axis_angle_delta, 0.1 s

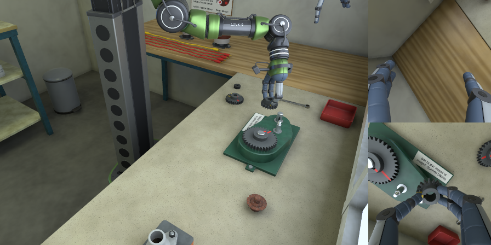R 559 -137 131, 0 1 -100, -42 91 1, 26, tips 0 -21 144, 12 22 146, -12 22 146. L 747 412 313, 39 12 -91, -76 -52 -39, 126, tips 0 75 145, 12 -74 147, -12 -74 147. Base. Camera 533 -1004 629, -26 76 -60, 94 33 0

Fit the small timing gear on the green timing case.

right position: 3.8 -0.9 -0.3; rotation: 0.01 -0.03 -1.00 14.5; gripper: 1.1; thumb: 0.0 2.4 -1.0; index: 0.0 -1.9 -0.7; middle: 0.0 -2.0 -0.7
left position: 0.0 0.0 0.0
